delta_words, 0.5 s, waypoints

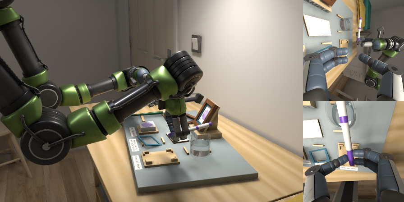R 64 358 769, 6 99 10, 30 8 -95, 7, tips 0 -18 129, 12 6 130, -12 7 130. L 8 293 948, 41 42 -81, 1 -89 -45, 21, tips 0 20 130, 12 -19 131, -12 -19 131. Base. Camera 1310, -1 30 95, 100 2 0

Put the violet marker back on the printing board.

R right 50 down 56 near 54 tipnear 6 cw 4 tipleft 4 close 7t500507497i500492496m500496497 L left 3 up 4 away 6 close 1t500500500i500501500m500501500 B500500500
